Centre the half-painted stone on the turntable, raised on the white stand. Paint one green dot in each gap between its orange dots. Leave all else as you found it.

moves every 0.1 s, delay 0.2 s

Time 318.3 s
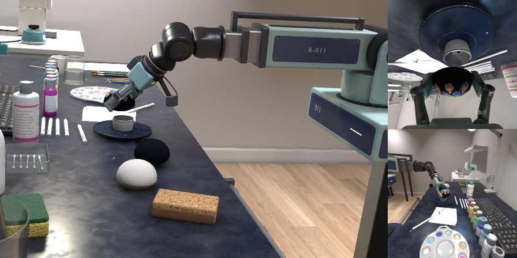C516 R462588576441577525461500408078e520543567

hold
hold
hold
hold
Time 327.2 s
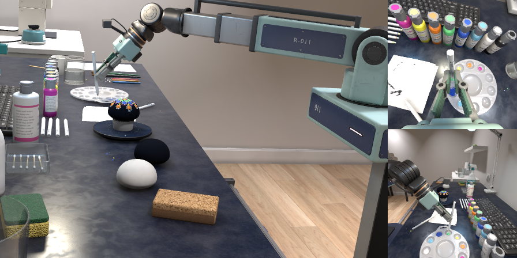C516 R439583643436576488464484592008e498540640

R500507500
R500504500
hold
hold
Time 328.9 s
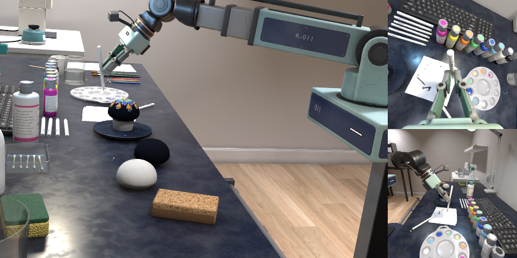C516 R448571615437578493454470583008e509529610

R518480438510492499500
R519481439510492499500
R519483439510492499500
R519487439510493499500
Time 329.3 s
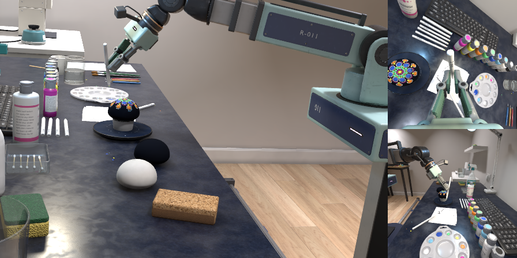C516 R454565594438579498447460574008e515523591

R518495439510493499500
R519504440510493499500
R518514442510493498500
R518520446509493498500
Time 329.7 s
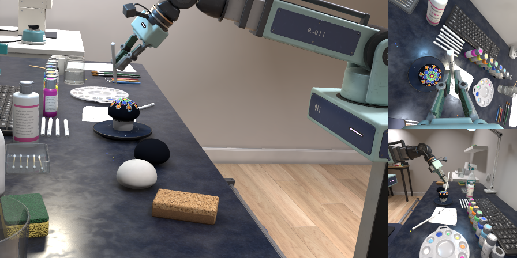C516 R461561573439579503440452564008e521521572

R514522458508494498500
R511521472506495499500
R506518489
R503513500
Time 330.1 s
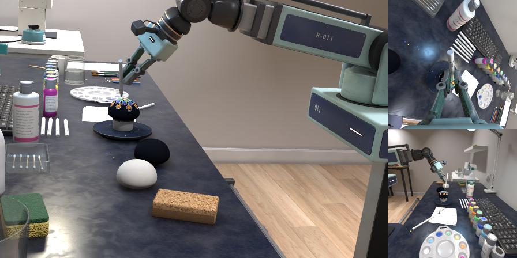C516 R468567556440579507435446554008e526526558

R501508504
R500504504
hold
hold
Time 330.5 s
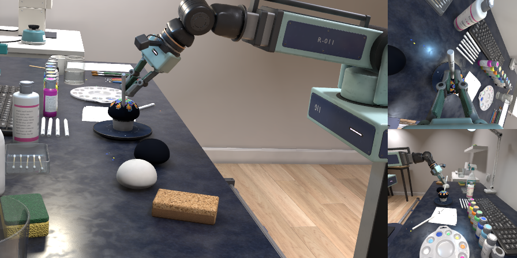C516 R469571555440579508434445551008e527529558

hold
R500498498
R499495497
R497488501498502500500
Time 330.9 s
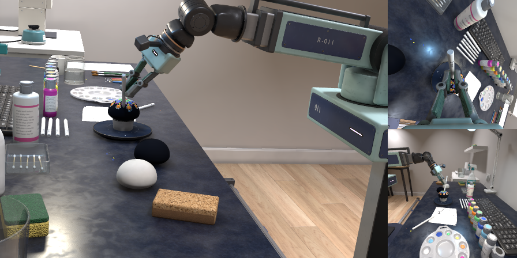C516 R469572556440579508434445551008e527529559

R494482510496504501500
R488476527493507501500
R484474543491510502500
R481478555489511502500
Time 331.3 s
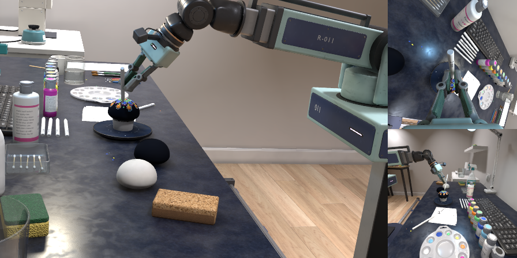C516 R467566558440579507436447556008e525525561

R480485561489512503500
R479496564489513503500
R479506565488513503500
R480514565488513503500
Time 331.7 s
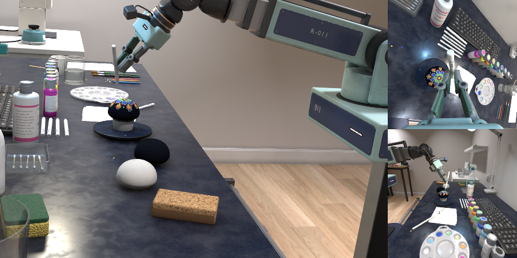C516 R460560578439579504446454571008e519520577

R480518566488513503500
R480519566488513502500
R480520566488513502500
R481520566488513502500
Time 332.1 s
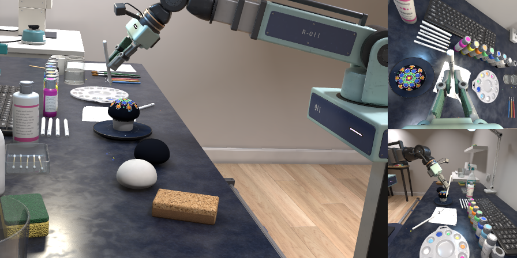C516 R452566600437578502459464584008e512525596

R481520566488513502500
R481520566487513502500
R482521565488512502500
R484523560489511501500
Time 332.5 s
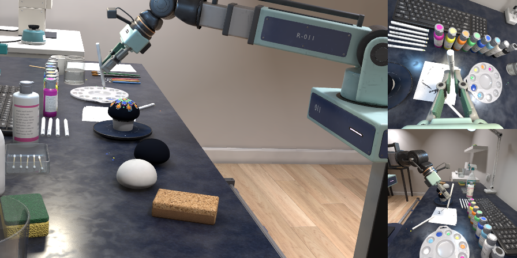C516 R445573622436577500473477594008e505531616

R486525553491509501500
R489526539494507501500
R493525525
R497519512499502500500
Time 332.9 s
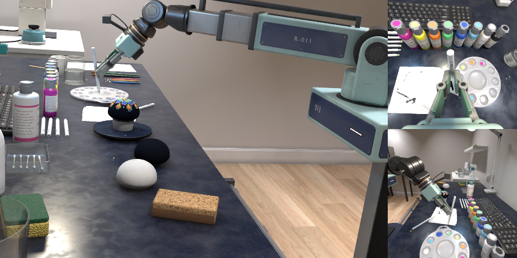C516 R439581641435576498484488598008e499538632

R499512505
hold
R500502500
hold
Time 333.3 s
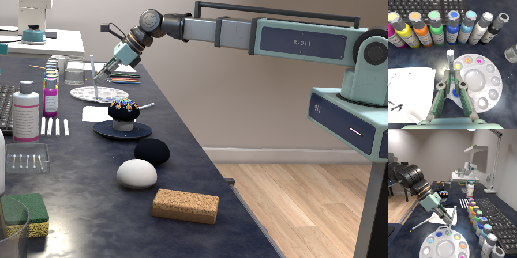C516 R438586644435576499486489598008e498542635

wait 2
R500496499
R501491497
R502485489501500499500
R504481477503499499500
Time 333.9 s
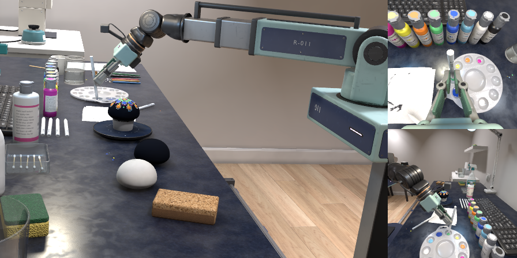C516 R438586644435576499486489598008e498542635

R506481461505499498500
R509484449507498497500
R510486440508498497500
R510488436509497497500
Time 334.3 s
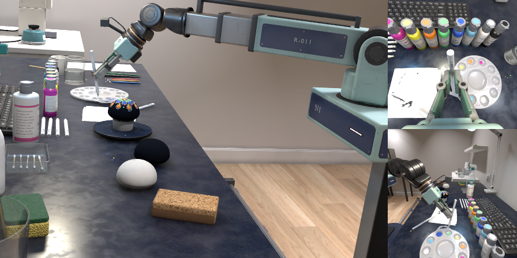C516 R440580635436577501485486598008e500536624

R511489435509497497500
R511489435509498496500
R511489435508498496500
R511489435508498496500
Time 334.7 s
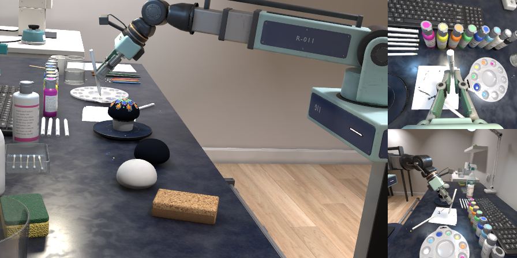C516 R444576614439579508481476595008e504532602

R511489435508497496500
R511489434509497496500
R511490434509497496500
R511491435509497496500
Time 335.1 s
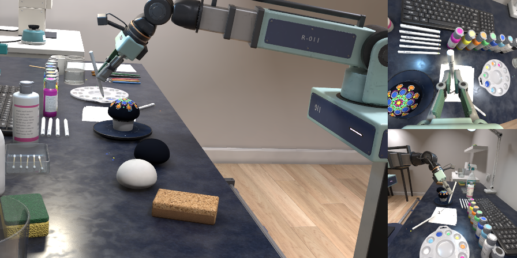C516 R448572591442580514478467592008e506528581

R511491437508498496500
R511492441507498496500
R512496452506498496500
R512501466505498497500
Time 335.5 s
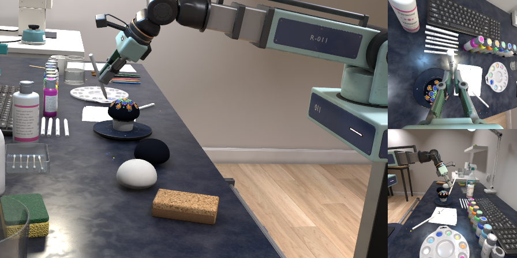C516 R453569569445581522473459587008e508525560

R511506483503499498500
R508508495
R506507501
R503504502
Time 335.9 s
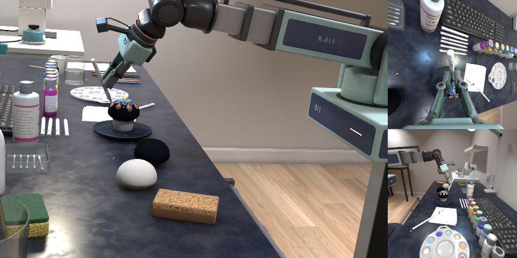C516 R457569559447581525471454584008e511526552

hold
R500500501
hold
hold
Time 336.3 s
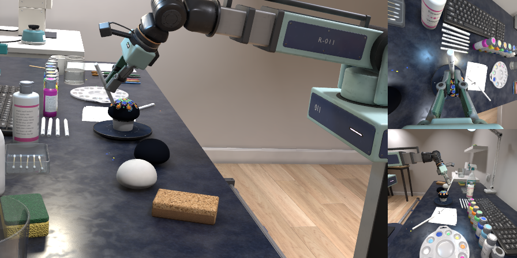C516 R458570559447581525470455584008e512527552

hold
R499498499
R496496499
R492493505499501501500
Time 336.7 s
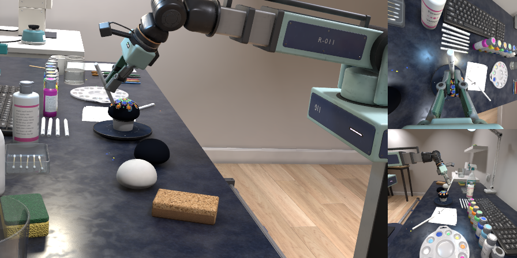C516 R458570559447581525470455584008e511527553

R488491516497502502500
R487493535494503503500
R486497552492504504500
R487501563490505505500
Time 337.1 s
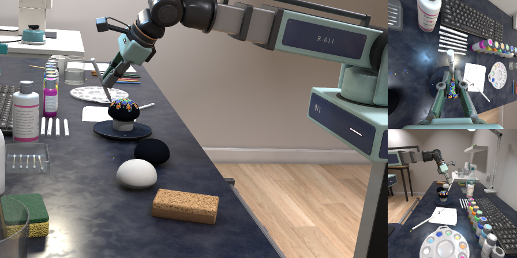C516 R454567564446581524473457586008e509525557

R488502569490506506500
R488503570490507506500
R488504571490506506500
R488507570490506505500
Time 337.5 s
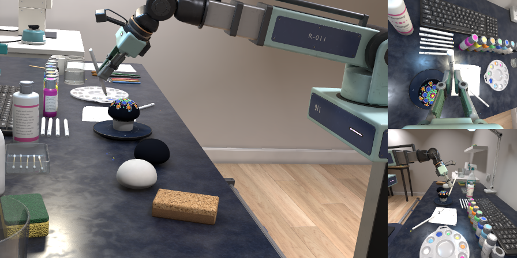C516 R449568586443580517481466592008e506525578

R488510571490506505500
R489513570490506505500
R489515570490506505500
R489516569490506505500
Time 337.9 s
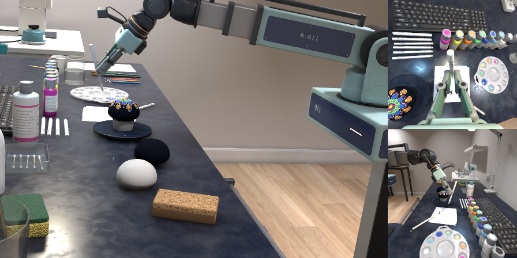C516 R445571610440579511489477597008e504528600

R488516568490506504500
R489519564491505503500
R491522556492504503500
R494524541495503502500
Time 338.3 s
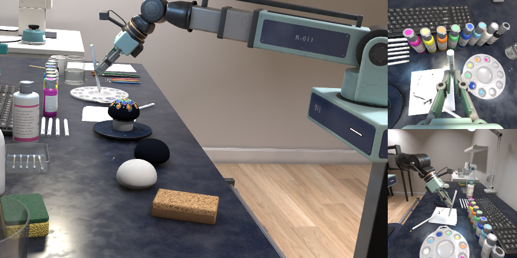C516 R440577633437577506496489599008e500534622

R496524526497502501500
R497519513
R499513506
hold
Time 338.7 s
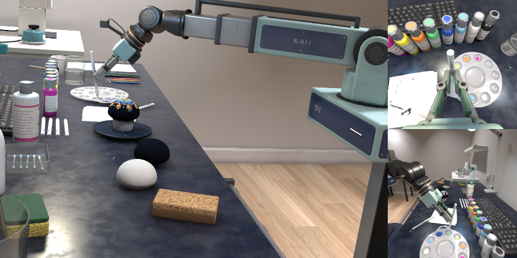C516 R438585644435576504499494600008e498541633

hold
hold
R500495499
R500490496
R502483487499499499500
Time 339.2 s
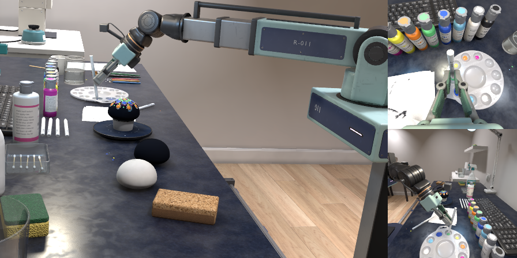C516 R438586644435576504499494600008e498542633

R503479475497498497500
R505478460495496494500
R506481447494495492500
R507483439493494491500
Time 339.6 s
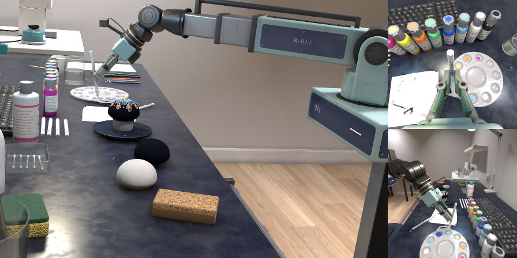C516 R439581639437578502497496600008e498536629

R507484436493494491500
R507485435492494491500
R507485435492494491500
R507486435492493491500
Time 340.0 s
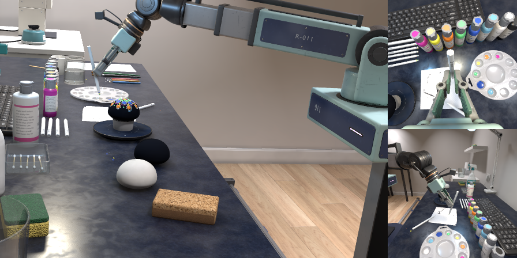C516 R441575619446584492491504600008e496528616

R508486435492493491500
R508486435492493491500
R509487437492494492500
R510492445493494493500
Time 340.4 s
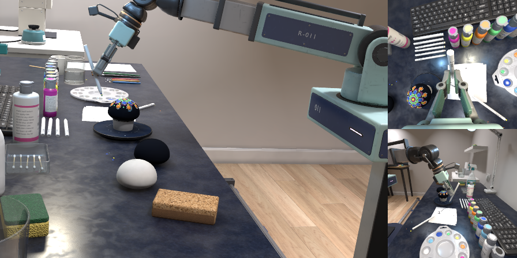C516 R445570597456588481484513598008e494522603

R512497456494496495500
R513503473496497497500
R512506486
R509506495499499499500
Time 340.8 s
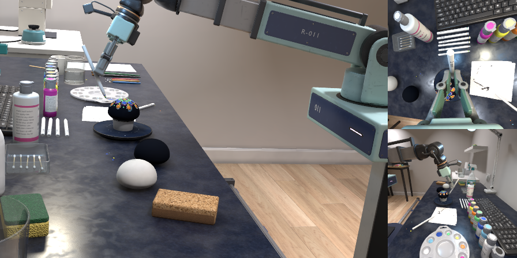C516 R448567579464589472480522596008e494520593

hold
R502502500
hold
hold
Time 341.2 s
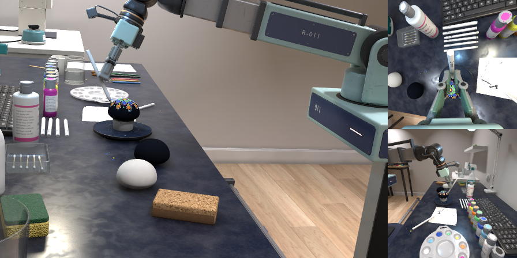C516 R451569577466589471479523595008e496522592

R498498500
R495496502
R490494510501501501500
R487495520502503502500
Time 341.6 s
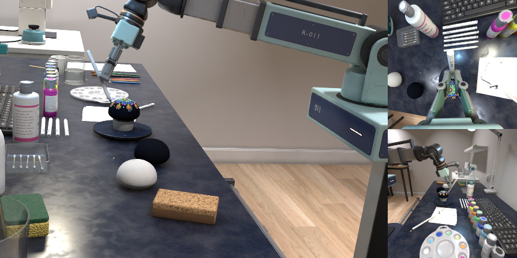C516 R451569577466589471479523595008e495521593

R487499535504506504500
R488504548505508506500
R490508558506509507500
R492511563507509508500
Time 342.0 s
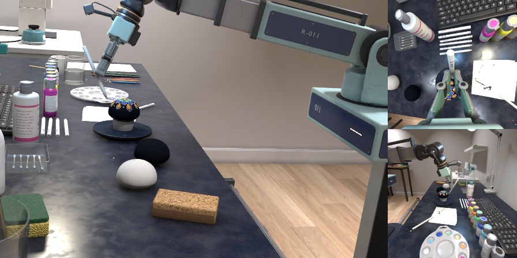C516 R447568584462589474483520596008e493521598

R493512565508510508500
R493513565508510508500
R493513565507510509500
R493512565507509509500
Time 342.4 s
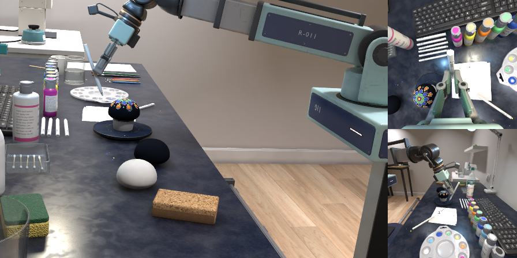C516 R443571606452586486492512599008e496526611

R493513565506509509500
R493514563506509509500
R493517558505509508500
R495520549505507507500
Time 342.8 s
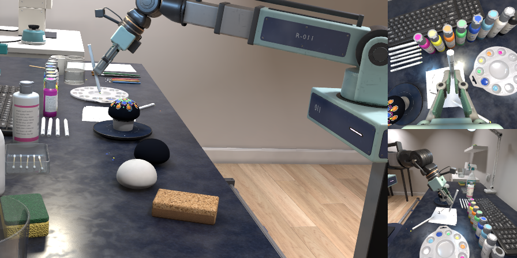C516 R440576628442581497502505600008e497532624

R496522535503505505500
R498522523
R498517511
R499512505
